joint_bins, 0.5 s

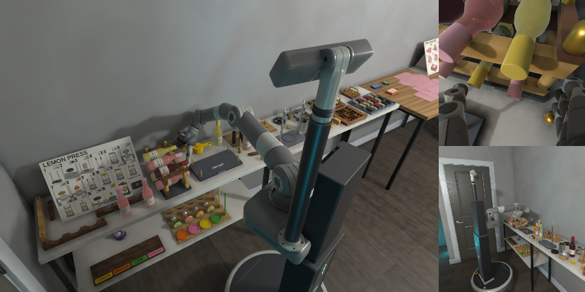R joints 21 77 16 47 5 91 -55, 762 28 854, -4 75 -66, 100 2 -4, 152, tips 0 -92 176, 30 90 178, 0 90 178, -30 91 178. Torso joints 776. Base. Camera -285 716 1906, 56 -55 -62, -71 -70 -1

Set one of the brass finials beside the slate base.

131 112 125 157 145 107 155 255 128 128 128 128 128 128 128 128 128 128 128 128 128 128 128 128
